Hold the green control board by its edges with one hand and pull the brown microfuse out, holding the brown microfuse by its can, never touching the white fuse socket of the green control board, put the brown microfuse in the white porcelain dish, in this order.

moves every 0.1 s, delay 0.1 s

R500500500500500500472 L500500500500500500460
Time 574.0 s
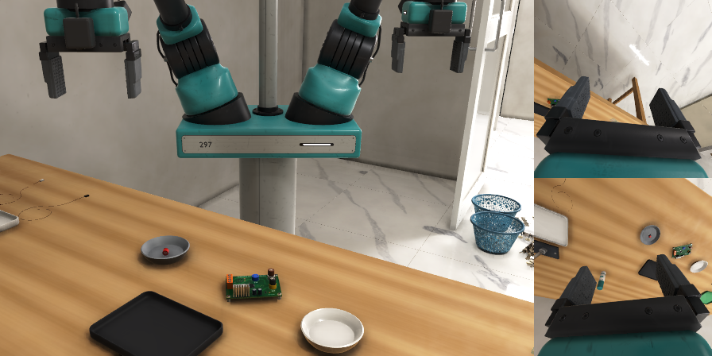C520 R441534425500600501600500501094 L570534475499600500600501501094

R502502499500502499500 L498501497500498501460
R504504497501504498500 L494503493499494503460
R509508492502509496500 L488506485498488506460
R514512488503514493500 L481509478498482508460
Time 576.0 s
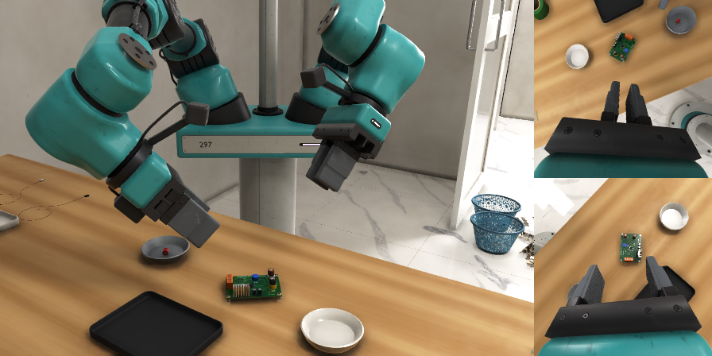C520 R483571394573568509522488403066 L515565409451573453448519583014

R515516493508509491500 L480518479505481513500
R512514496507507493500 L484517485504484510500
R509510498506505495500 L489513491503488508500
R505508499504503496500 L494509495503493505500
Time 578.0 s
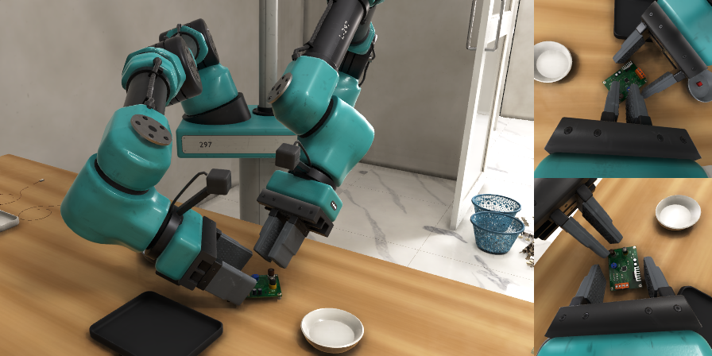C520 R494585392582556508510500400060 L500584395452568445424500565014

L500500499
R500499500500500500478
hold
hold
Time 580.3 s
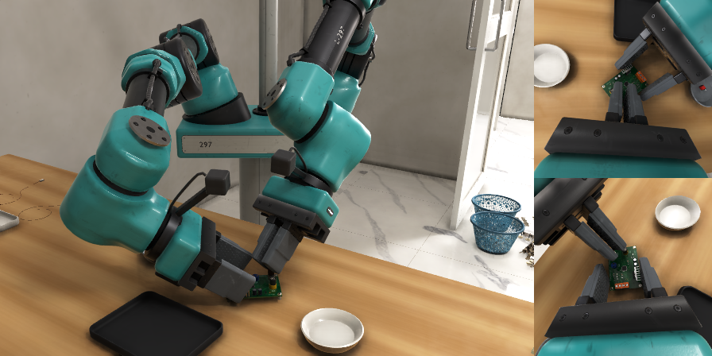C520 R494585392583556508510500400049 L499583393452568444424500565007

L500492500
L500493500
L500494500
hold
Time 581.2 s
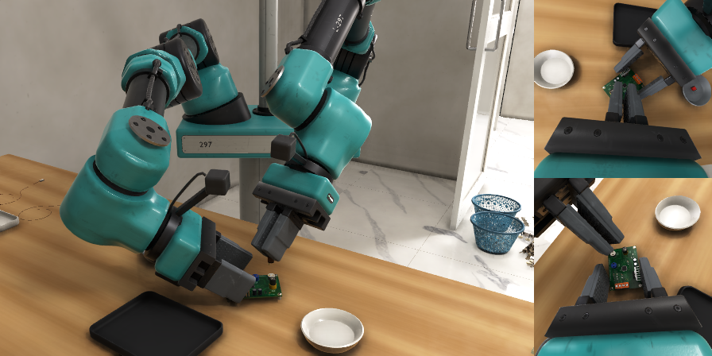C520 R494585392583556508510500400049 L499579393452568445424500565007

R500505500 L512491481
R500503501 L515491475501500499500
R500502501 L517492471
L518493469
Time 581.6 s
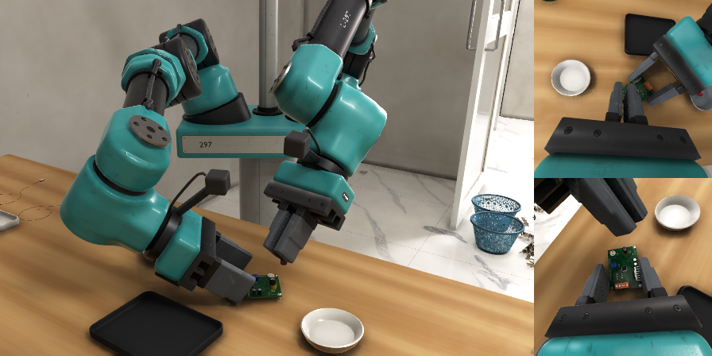C520 R494585392582556508510500400049 L505576384453569446424500565007

R500501500 L520497468
L518500470501500499500
L517508472
L514515477
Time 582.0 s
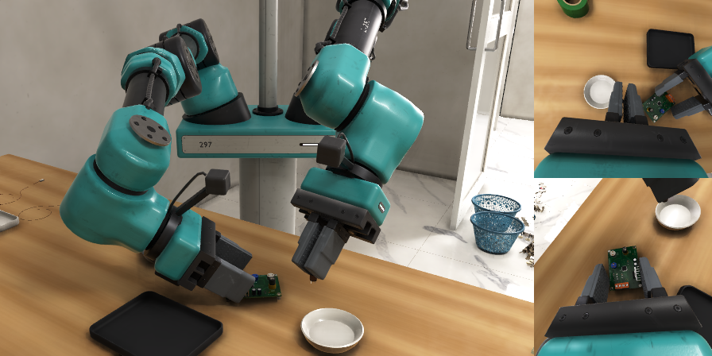C520 R494585392582556508510500400049 L514576370453571447425500566007

L508519485500499500500
L504520492
L502517497
L500511499
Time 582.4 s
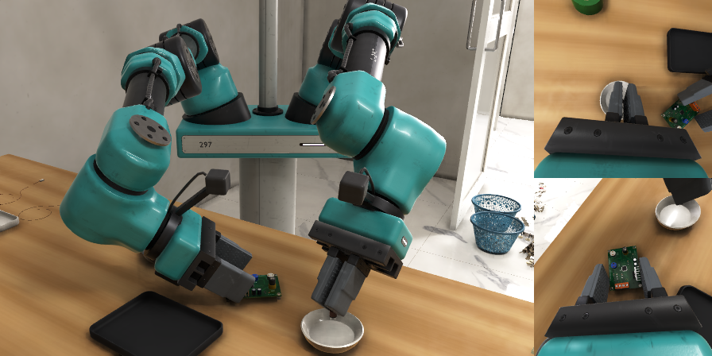C520 R494585392582556508510500400049 L516583366454571446424500565007

L499506500
R501501500 L500504500
hold
hold
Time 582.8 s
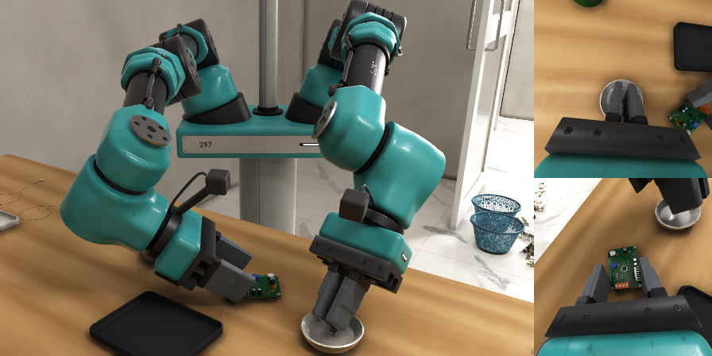C520 R494585392582556508510500400049 L516586366454571446424500565007

hold
R500501500500500500511 L500500500500500500510
L500500500500500500506
hold
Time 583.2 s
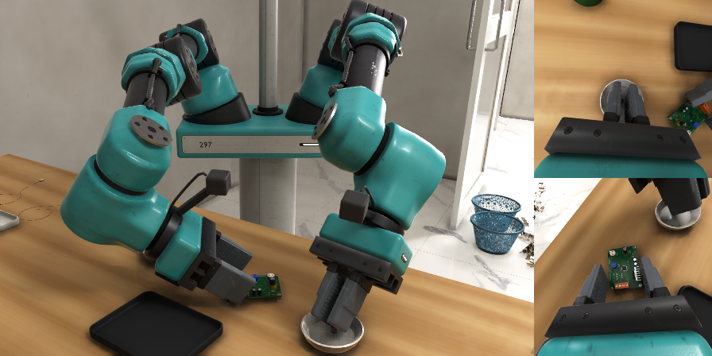C520 R494585392582556508510500400060 L516586366454571446424500565013

hold
R500498500 L500497500
R500495500 L500493501
R500489500 L500486502
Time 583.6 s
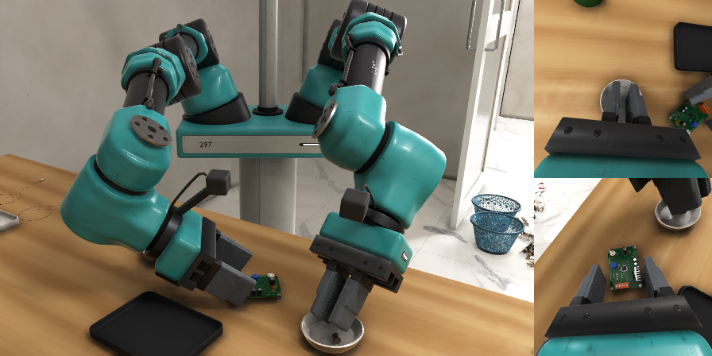C520 R494584392582556508510500400060 L516584366454571446424500565013

R499483500 L500478505
R497478500500500500510 L501471509
R494475500 L503470514
R492475500 L504471518500500500527
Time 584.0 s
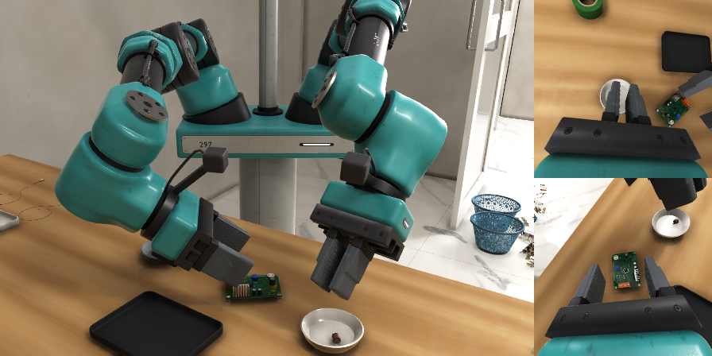C520 R492575392582556508510500400070 L517573369454570446424500565013

R491477499 L503474520
R492484499 L502481517
R494490499 L502489511
R497496499 L501496505
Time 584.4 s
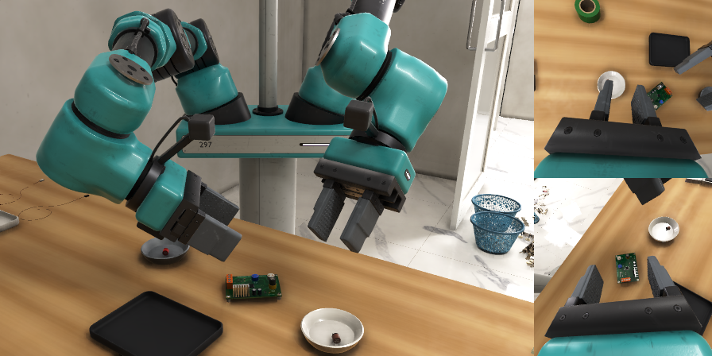C520 R489568391582556508510500400070 L518565377454570446424500565040

hold
hold
hold
hold
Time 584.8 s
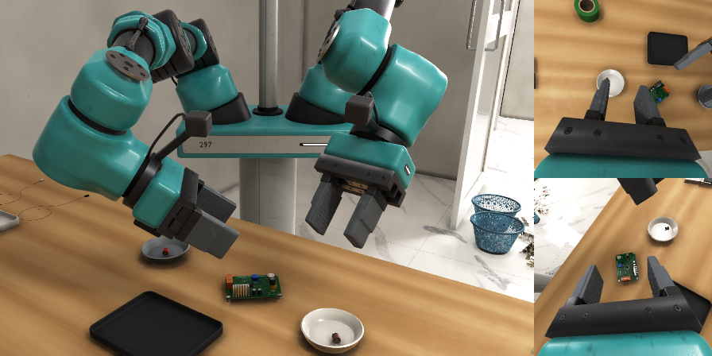C520 R489568391582556508510500400070 L518565377454571446424500565040

hold
hold
hold
hold
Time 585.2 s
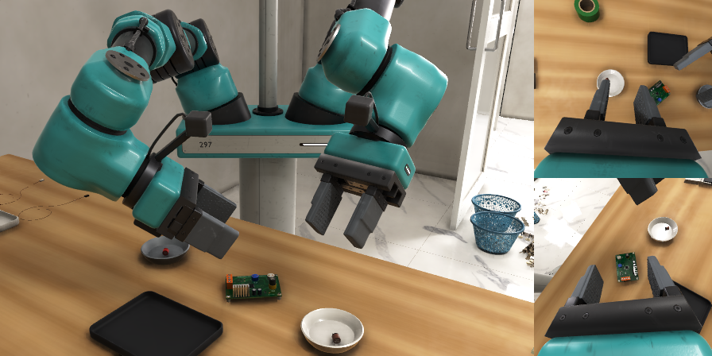C520 R489568391582556508510500400070 L518565377454571446424500565040

hold
hold
hold
hold
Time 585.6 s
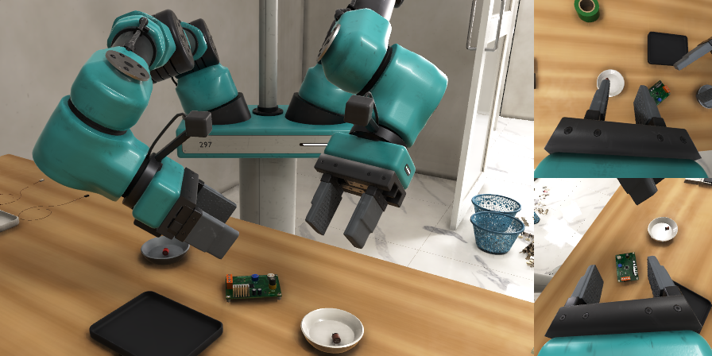C520 R489568391582556508510500400070 L518565377454571446424500565040

done
